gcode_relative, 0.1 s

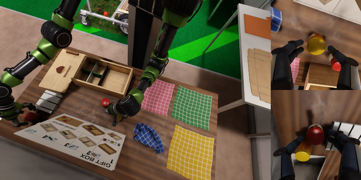R 786 -207 67, 0 -1 -100, -86 -50 0, 65, tips 0 -42 146, 12 41 147, -12 41 146. L 482 199 67, 0 0 -100, 46 -89 0, 65, tips 0 42 145, 12 -41 146, -12 -41 146. Base. Camera 590 344 813, -38 -18 -91, -57 82 7

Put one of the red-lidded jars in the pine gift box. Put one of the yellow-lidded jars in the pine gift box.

T1 G91 G1 X0.2 Y0.0 Z-0.8 A0.0 B0.0 C0.0 S65.9
T2 G91 G1 X0.0 Y0.1 Z-0.5 A0.0 B0.0 C0.0 S66.1
